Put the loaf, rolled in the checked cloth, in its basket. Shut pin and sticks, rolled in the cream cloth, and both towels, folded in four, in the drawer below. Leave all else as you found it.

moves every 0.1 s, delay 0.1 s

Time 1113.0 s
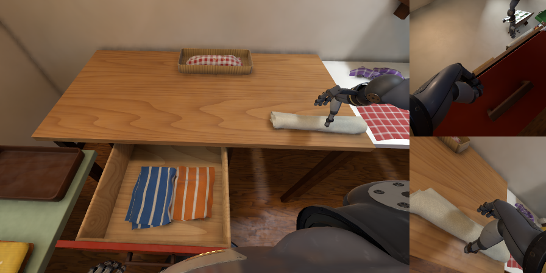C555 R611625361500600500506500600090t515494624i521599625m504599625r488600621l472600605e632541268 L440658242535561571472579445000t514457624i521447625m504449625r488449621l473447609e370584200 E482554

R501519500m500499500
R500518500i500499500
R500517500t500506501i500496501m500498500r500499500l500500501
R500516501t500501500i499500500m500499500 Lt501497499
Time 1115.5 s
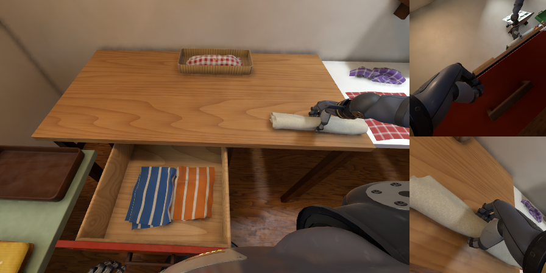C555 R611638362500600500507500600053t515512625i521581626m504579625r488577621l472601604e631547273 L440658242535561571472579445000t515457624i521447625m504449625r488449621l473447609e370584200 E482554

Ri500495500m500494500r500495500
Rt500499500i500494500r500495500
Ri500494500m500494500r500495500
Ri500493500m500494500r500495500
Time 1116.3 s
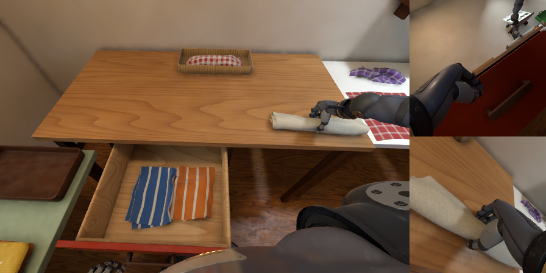C555 R611638362500600500507500600051t515505625i521571626m504571626r488569622l472601604e631547273 L440658242535561571472579445000t515457624i521447625m504449625r488449621l473447609e370584200 E482554

Rt500501500i500495499m500493499r500493499
Ri500499499m500494499
Rt500503500m500494499r500495500
Rm500497500r500494500
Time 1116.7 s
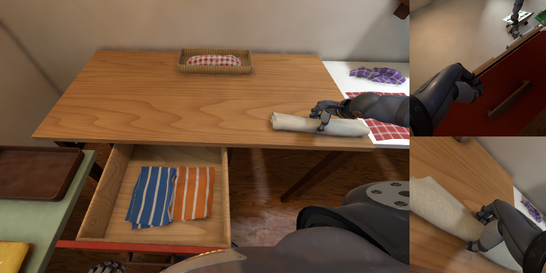C555 R611638362500600500507500600051t516500624i521567626m504566626r488563622l472601604e631547273 L440658242535561571472579445000t515457624i521447625m504449625r488449621l473447609e370584200 E482554

Rt500513501i499495499m500497499r500497499l500499500
Rt500523500i499490498m500494498r500495498
Rt501532498i499486496m500492496l500498501
Rl500497501
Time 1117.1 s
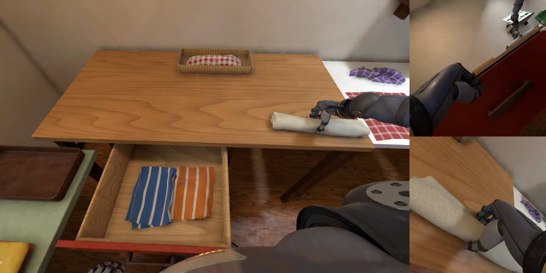C555 R611638362500600500507500600049t516501624i521566625m504565626r487563622l472598605e631547273 L440658242535561571472579445000t515457624i521447625m504449625r488449621l473447609e370584200 E482554

Rt500529498i500487496m500492497
Rt500529498l500498501
Rt500530497i500486496l500497501
Rm501492498
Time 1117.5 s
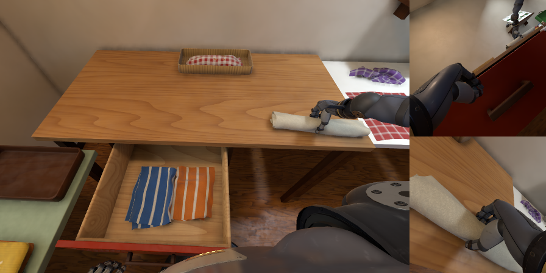C555 R611638362500600501507499600046t517503624i521565625m504564625r487563622l472592608e631547273 L440658242535561571472579445000t515457624i521447625m504449625r488449621l473447609e370584200 E482554

Rl501497501
Rl501497501
hold
Rl500499500
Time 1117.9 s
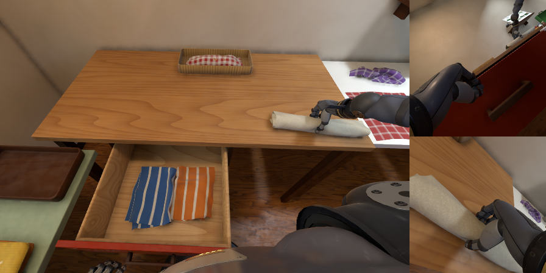C555 R612638362500600501507499600046t517503624i521565625m504564625r487563622l472589609e631547273 L440658242535561571472579445000t515457624i521447625m504449625r488449621l473447609e370584200 E482554

hold
Rm500491497
Rl501499500
hold
hold
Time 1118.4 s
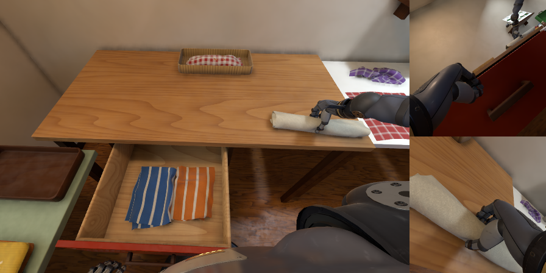C555 R612638362500600501507499600046t517503624i521565625m504564625r487563622l472587609e631547273 L440658242535561571472579445000t515457624i521447625m504449625r488449621l473447609e370584200 E482554

Rl500499500
R500503499
hold
R500502499
R500500499
R500498499
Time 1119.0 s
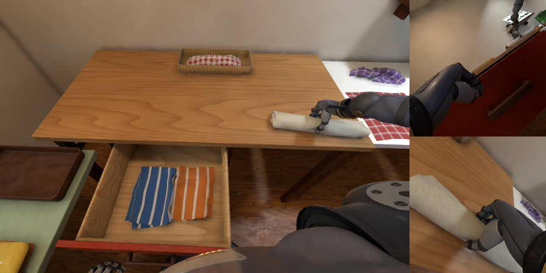C555 R611638362500600501507499600046t517503624i521565625m504564625r487563622l472586609e631547273 L440658242535561571472579445000t515457624i521447625m504449625r488449621l473447609e370584200 E482554

R500495499499500500500
R499491499
R499488500
R499487500499500500500 L499500500
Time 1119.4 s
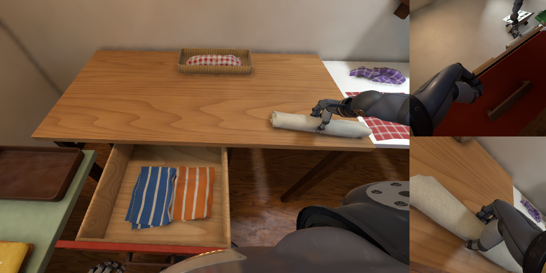C555 R611636361500600500507500600046t517503624i521565625m504564625r487563622l472586609e631546272 L440658242535561571472579445000t515457624i521447625m504449625r488449621l473447609e370584200 E482554

R499487500
R498487500499500500500
R498488500499500500500
R498488500498499501500
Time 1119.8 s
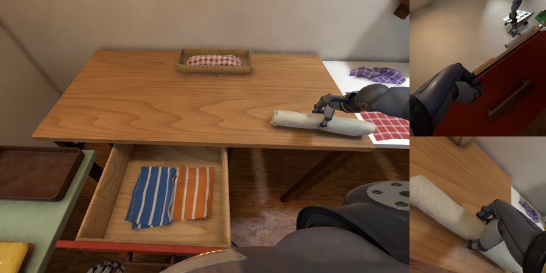C555 R611631361500600498507502600047t517503624i521565625m504565626r487563622l472586609e631544271 L440658242535561571472579445000t515457624i521447625m504449625r488449621l473447609e370584200 E482554

R498488500
R498489499498500500500t499531497
R497489499
R497489500499499500500
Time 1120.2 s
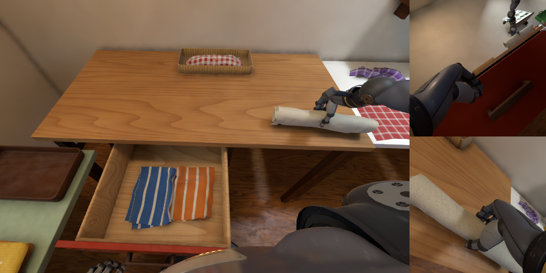C555 R610627361499600496506504600047t518503624i521566625m504565626r487563622l472586609e631543270 L440658242535561571472579445000t515457624i521447625m504449625r488449621l473447609e370584200 E482554

R497489500499499500500
R498491500498500500500
R498493500
hold
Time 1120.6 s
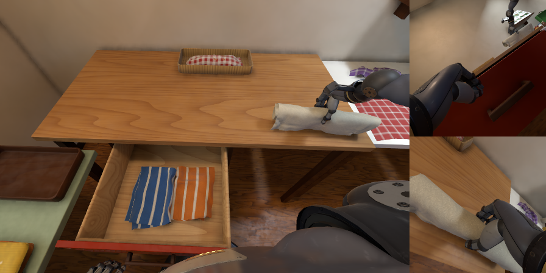C555 R609623361500600494506506600047t518503624i521566625m504565626r487563622l472586609e631543269 L440658242535561571472579445000t515457624i521447625m504449625r488449621l473447609e370584200 E482554

R499497500
hold
hold
hold
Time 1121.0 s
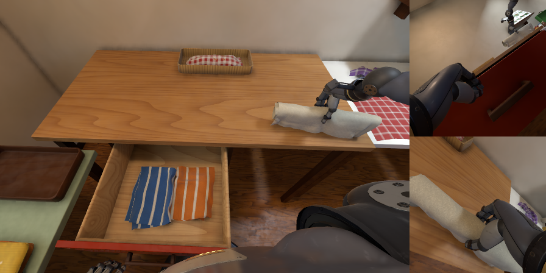C555 R609622361500600494506506600047t518503624i521566625m504565626r487563622l472586609e631543269 L440658242535561571472579445000t515457624i521447625m504449625r488449621l473447609e370584200 E482554

hold
hold
hold
hold
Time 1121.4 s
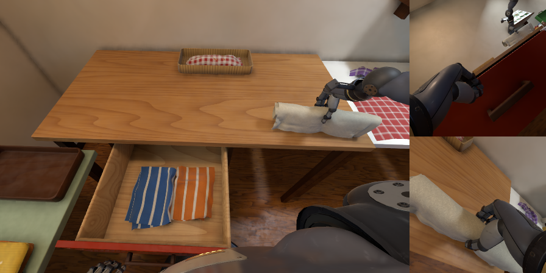C555 R609622361500600494506506600047t517503624i521566625m504565626r487563622l472586609e631542269 L440658242535561571472579445000t515457624i521447625m504449625r488449621l473447609e370584200 E482554

hold
hold
hold
hold
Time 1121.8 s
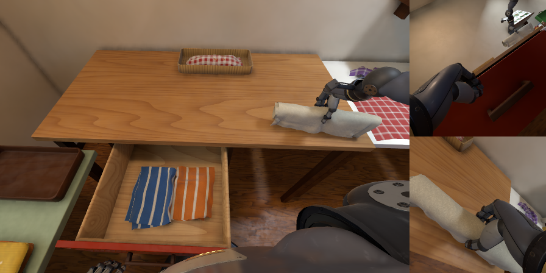C555 R609622361500600494506506600047t517503624i521566625m504565626r487563622l472586609e631543269 L440658242535561571472579445000t515457624i521447625m504449625r488449621l473447609e370584200 E482554

hold
hold
hold
hold
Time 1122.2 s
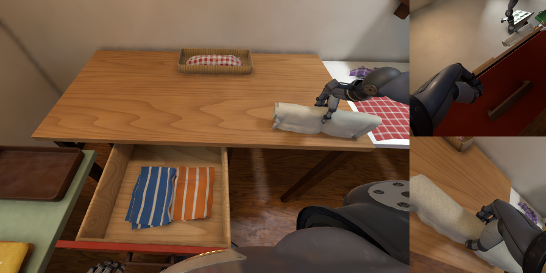C555 R609622361500600494506506600047t517503624i521566625m504565626r487563622l472586609e631543269 L440658242535561571472579445000t515457624i521447625m504449625r488449621l473447609e370584200 E482554

hold
hold
hold
hold
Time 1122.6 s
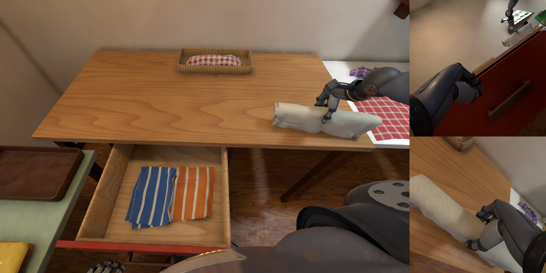C555 R609622361500600494506506600047t517503624i521566625m504565626r487563622l472586609e631543269 L440658242535561571472579445000t515457624i521447625m504449625r488449621l473447609e370584200 E482554

hold
hold
hold
hold
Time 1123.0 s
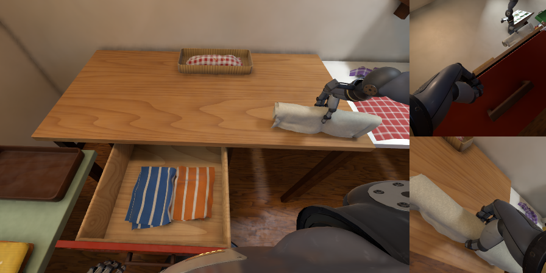C555 R609622361500600494506506600047t517503624i521566625m504565626r487563622l472586609e631543269 L440658242535561571472579445000t515457624i521447625m504449625r488449621l473447609e370584200 E482554

hold
hold
hold
hold
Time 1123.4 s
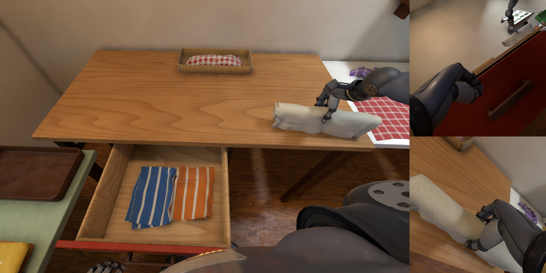C555 R609622361500600494506506600047t517503624i521566625m504565626r487563622l472586609e631543269 L440658242535561571472579445000t515457624i521447625m504449625r488449621l473447609e370584200 E482554

hold
hold
hold
hold
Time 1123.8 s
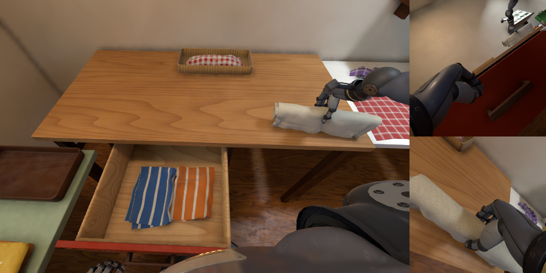C555 R609622361500600494506506600047t517503624i521566625m504565626r487563622l472586609e631543269 L440658242535561571472579445000t515457624i521447625m504449625r488449621l473447609e370584200 E482554

hold
hold
hold
hold
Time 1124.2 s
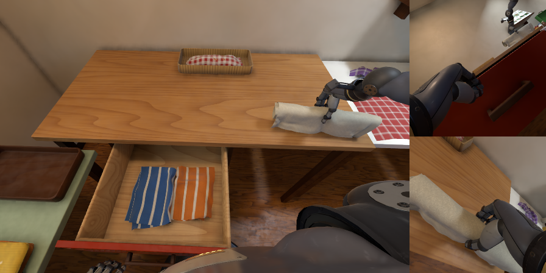C555 R609622361500600494506506600047t517503624i521566625m504565626r487563622l472586609e631543269 L440658242535561571472579445000t515457624i521447625m504449625r488449621l473447609e370584200 E482554

hold
hold
hold
hold
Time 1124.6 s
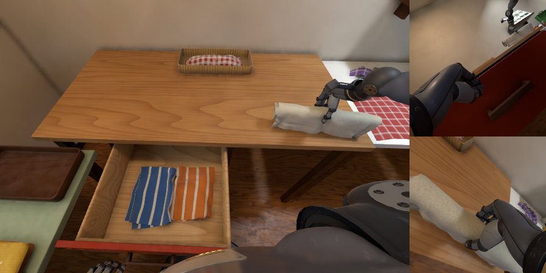C555 R609622361500600494506506600047t517503624i521566625m504565626r487563622l472586609e631543269 L440658242535561571472579445000t515457624i521447625m504449625r488449621l473447609e370584200 E482554

hold
Lt501496499
hold
hold
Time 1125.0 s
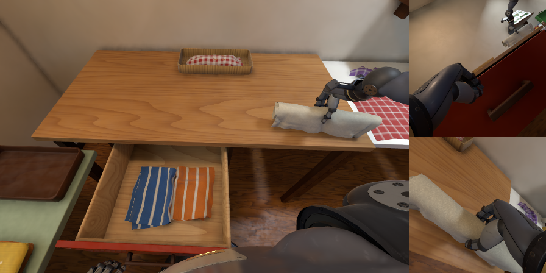C555 R609622361500600494506506600047t517503624i521566625m504565626r487563622l472586609e631543269 L440658242535561571472579445000t515457624i521447625m504449625r488449621l473447609e370584200 E482554

Lt501497499
hold
hold
hold
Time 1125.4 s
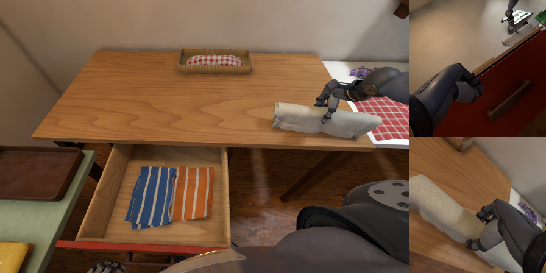C555 R609622361500600494506506600046t517503624i521566625m504565626r487563622l472586609e631543269 L440658242535561571472579445000t515457624i521447625m504449625r488449621l473447609e370584200 E482554

hold
hold
hold
hold
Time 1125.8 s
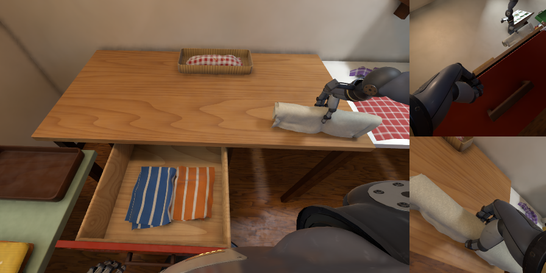C555 R609622361500600494506506600046t517503624i521566625m504565626r487563622l472586609e631543269 L440658242535561571472579445000t515457624i521447625m504449625r488449621l473447609e370584200 E482554

hold
hold
hold
hold
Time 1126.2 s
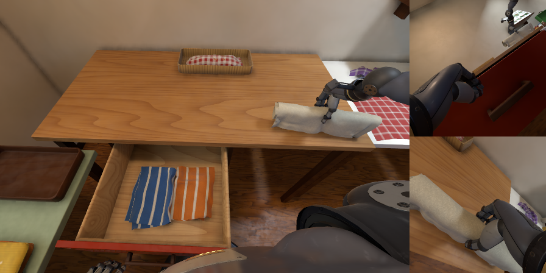C555 R609622361500600494506506600046t517503624i521566625m504565626r487563622l472586609e631543269 L440658242535561571472579445000t515457624i521447625m504449625r488449621l473447609e370584200 E482554

hold
hold
hold
R497494499
